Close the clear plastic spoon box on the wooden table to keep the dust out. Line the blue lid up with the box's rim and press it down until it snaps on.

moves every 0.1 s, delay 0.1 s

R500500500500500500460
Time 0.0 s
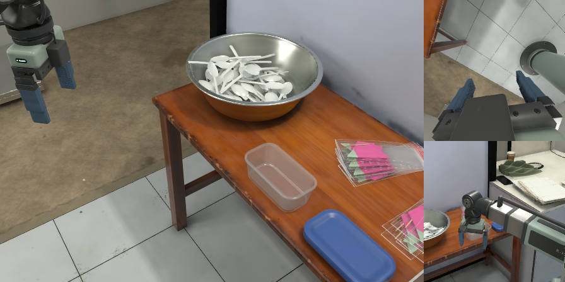C542 R426614402500600500481500402094e412559381

R510501498500501500460
R526502494500503500460
R540503491500504500460
R549504489500505500500
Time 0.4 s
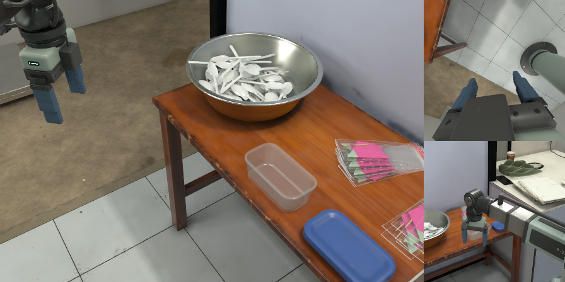C542 R431615400500600500479500402081e416560381

R552504488500507500500
R554504487500508500500
R554504487500508500500
R553505487500508499500
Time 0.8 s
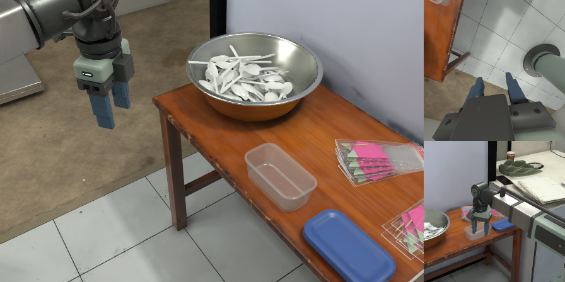C542 R457617394499600500468500405050e437561377

R553505487500508499500
R553504488499509499500
R553504488499509500500
R553504488500509500500
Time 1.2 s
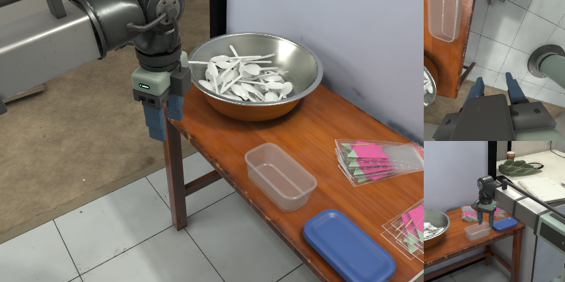C542 R480619388500600500456500410050e458563373

R553504488500509499500
R554504487500510499500
R553504487500510500500
R553505488500509500500
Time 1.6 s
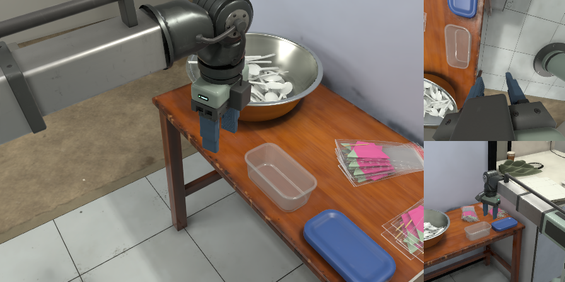C542 R501620383500600500445500417050e480564370

R554505488500509500500
R553506488500509499500
R551508488500509499500
R552511487500509500500
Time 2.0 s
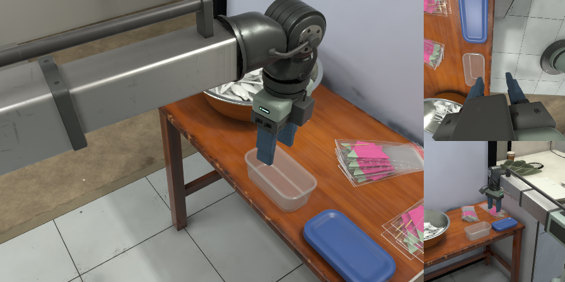C542 R527623377500600500432500426050e502566366

R552514488500509500500
R551517489499508499500
R550520488499507499500
R547523489500507500500
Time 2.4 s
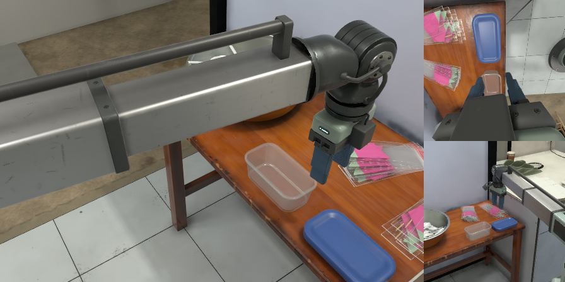C542 R547629372500600500424500435050e524571362

R545530489500507500500
R540534491500506500500
R532534493500504499500
R523531494
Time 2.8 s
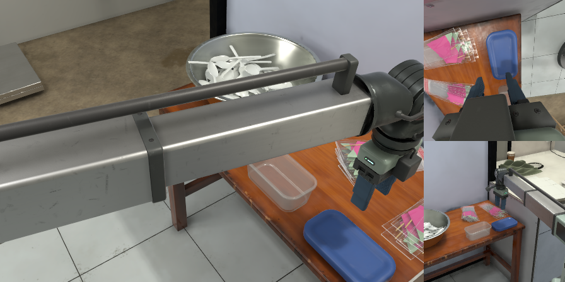C542 R566641367499600500418499443050e544583358

R513520497
R505508499500500500500
hold
hold
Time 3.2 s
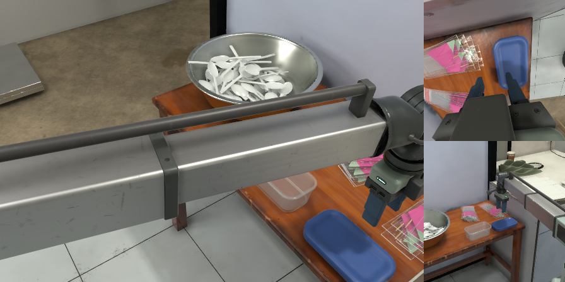C542 R573650366500600500417500444050e550591357

R499501500
R496510500
R494520501
R493527501
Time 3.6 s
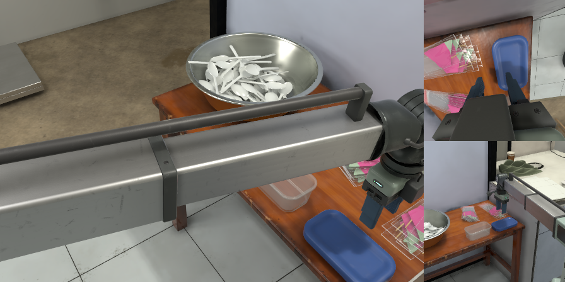C542 R572652366500600500417500444050e549592357

R494528501
R496526500
R498521500
R499516500
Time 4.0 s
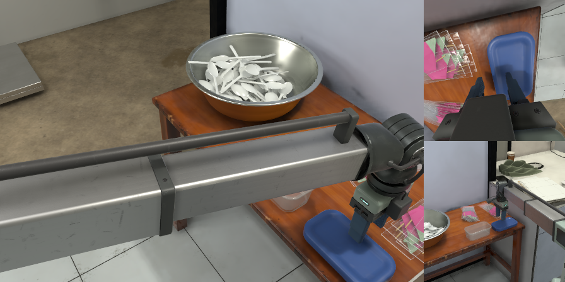C542 R570664366500600500417500444050e547603357

R500511501
R500506500
hold
hold
R500502500500500500480
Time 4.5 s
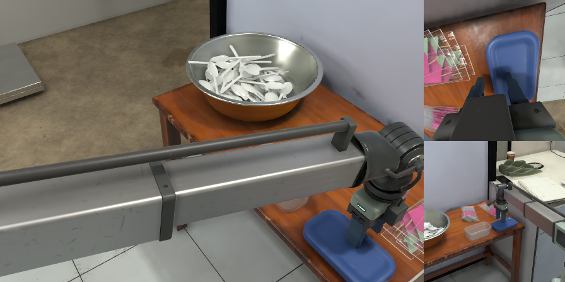C542 R570668366500600500417500444050e547607357

R500500500501500500460
R500500500501500499460
R500500500500500499460
R500500501500500500460
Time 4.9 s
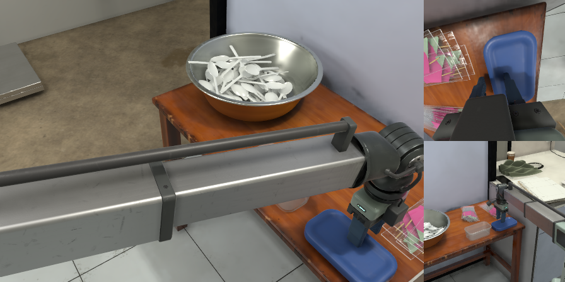C542 R570668366500600500417500444038e547607357

R500500501500500500467
R500500500
hold
hold
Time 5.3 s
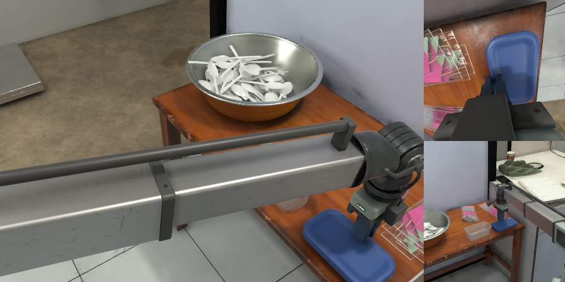C542 R570668366500600500417500444012e547607357

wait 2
R500487500
R499472501
R495460504500500501500
R489457510499500502500
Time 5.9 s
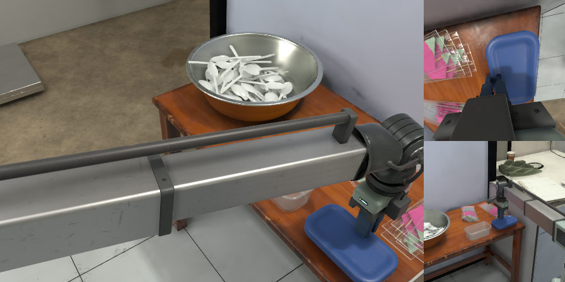C542 R570662366500600500417500444011e546601357

R478463520498500503500
R468477528497500504500
R462488534497500504500
R461499536497501505500
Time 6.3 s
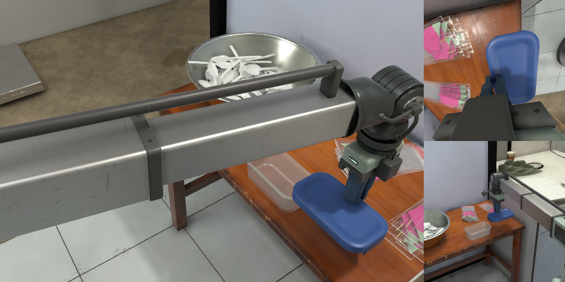C542 R563647373497600498417496444011e540587366

R460503537497501505500
R462504535497500504500
R468503529498500503500
R475503524499500502500
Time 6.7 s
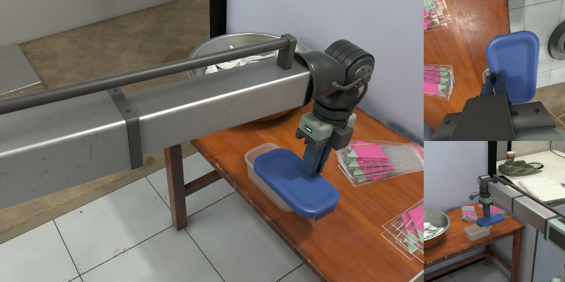C542 R544647390490599493417488445011e528588382

R486501513
R496500504500500501500
hold
hold
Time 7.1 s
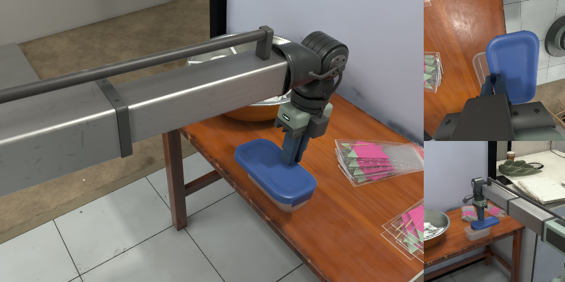C542 R537647397488599492418486445011e522589389

R505501508502500502500
R511503517505500503500
R514505522506501504500
R514506522506501504500
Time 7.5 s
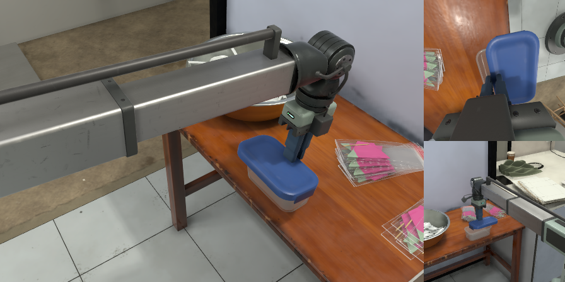C542 R538648399486599494418485445011e526589391

R511509516504500503500
R506511508502500501500
R502510503
R501508501
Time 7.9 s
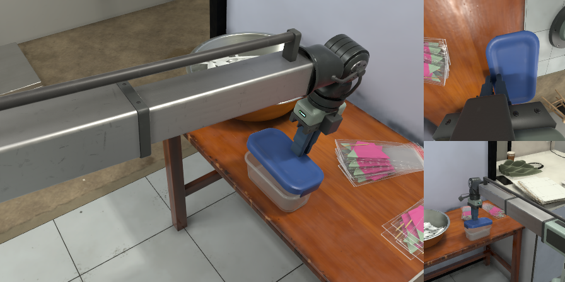C542 R544652407481598501418485444011e533593394

R500506501
R499505501
R498503503
R497501504
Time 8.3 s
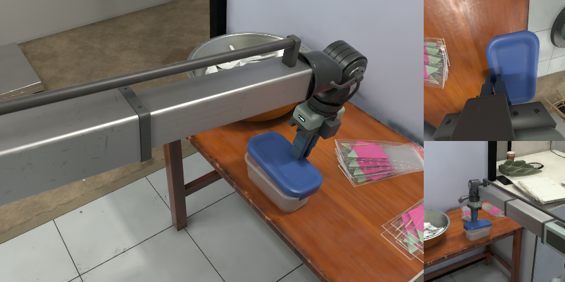C542 R544655408481598502418485444011e533596394

R497502503497500498500
R498503501495499496500
R498504501494499496500
R498504501494500496500
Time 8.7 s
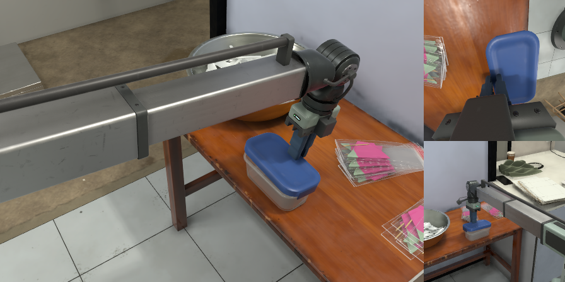C542 R543655409483599499418485445011e531596397

R497503499496500498500
R497501498499500499500
R498500498502500497500
R498499499503500495500
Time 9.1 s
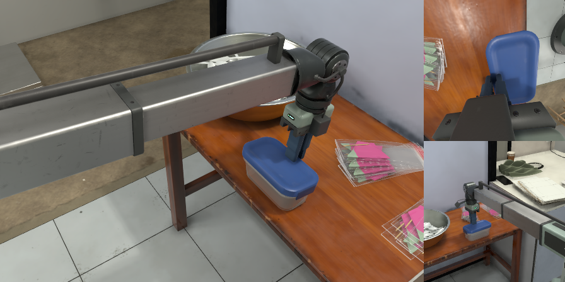C542 R542657409488599492418485445011e528597400

R498499499504500494500
R499500499504500494500
R499501499504500495500
R499501499503500496500
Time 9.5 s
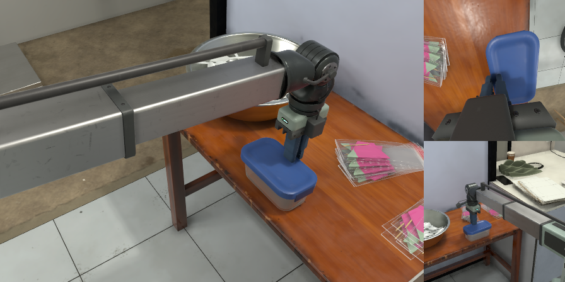C542 R541657408496600497417495445011e522597397

hold
hold
hold
R500500500500500500511
hold
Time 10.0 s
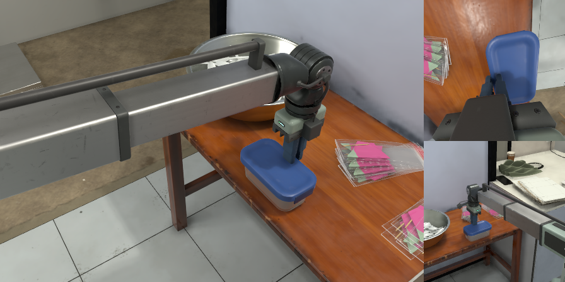C542 R541657408500600500417500445011e520597395

hold
hold
hold
hold
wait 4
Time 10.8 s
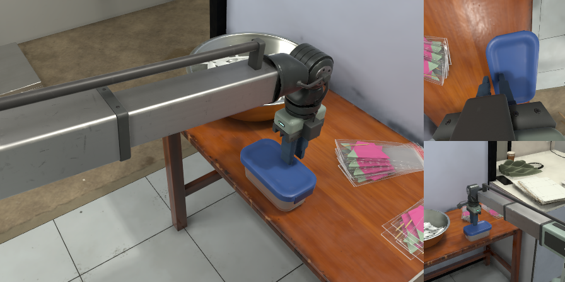C542 R541657408500600500417500445022e520597395

R500498500
R499493499
R495491496500500500478
R488493491
R484498488
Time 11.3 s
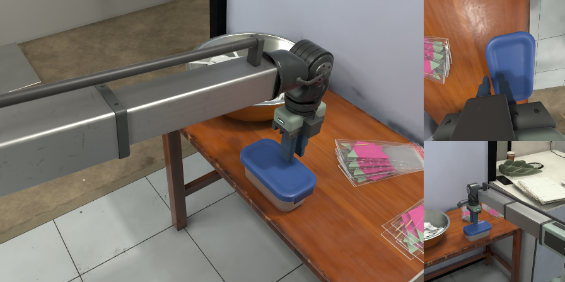C542 R540655408500600500417500445022e519595394

R482502488
R486506490
R492508494
R496509497
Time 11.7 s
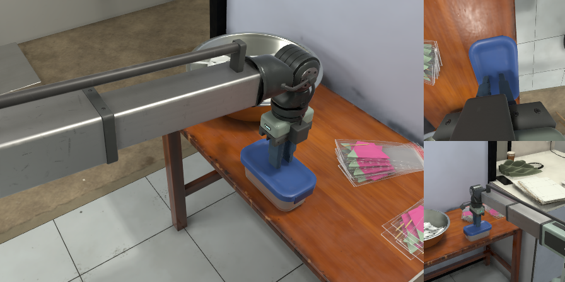C542 R533655403500600500417500445022e512595389

R499509500
R500508500
R500510500
R500511500
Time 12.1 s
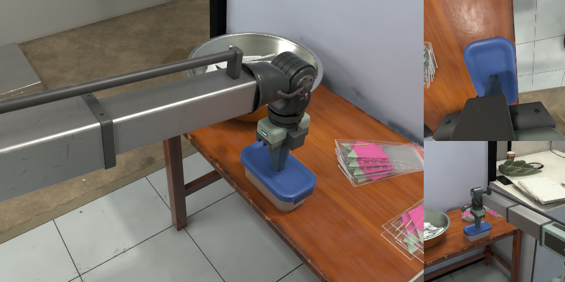C542 R532658402500600500417500445000e511597389

hold
hold
R500499500500500500540
R500485500500500500540
R499465499500500500540
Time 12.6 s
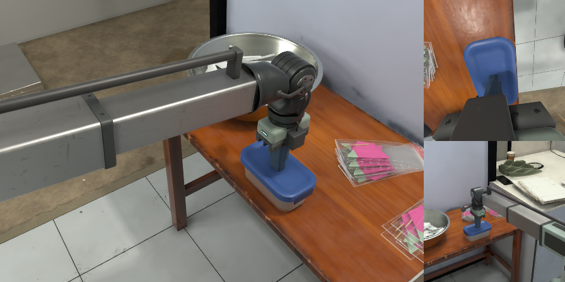C542 R532656402500600500417500445000e511597389

R498453498500500500540
R491451494500500500540
R483453489500500500540
R475458484500500500540
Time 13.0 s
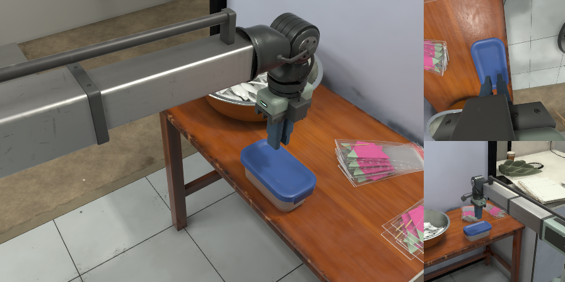C542 R529636400500600500417500445019e509581387

R470465481500500500540
R471472481500500500540
R478480485500500501540
R488490492500500501540
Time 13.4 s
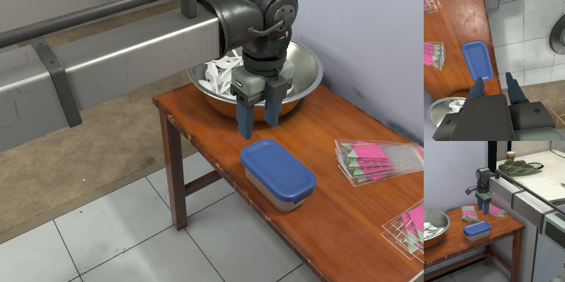C542 R517622392500600500417501445055e497566380

R497497498500500500535
hold
R500500500
hold
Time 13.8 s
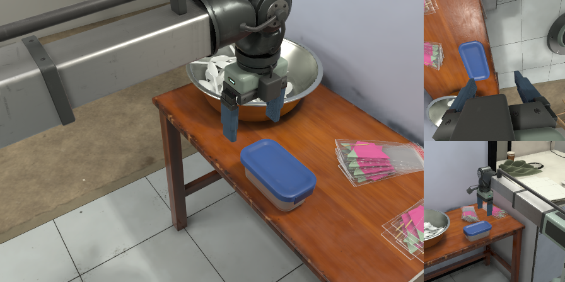C542 R515620391500600500417500445091e494564378

hold
hold
hold
hold
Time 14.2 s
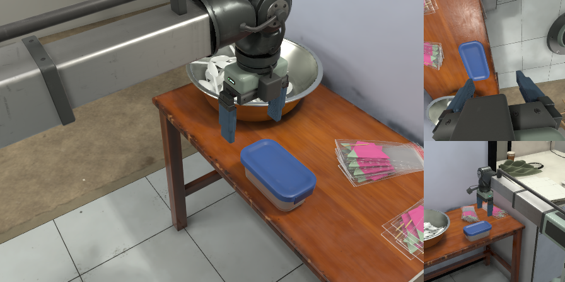C542 R515620391500600500417500445094e494564378

hold
hold
hold
hold
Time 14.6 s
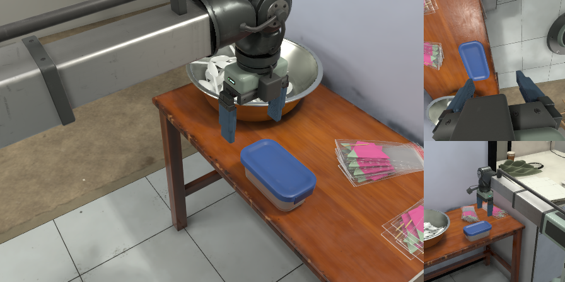C542 R515620391500600500417500445094e494564378

done
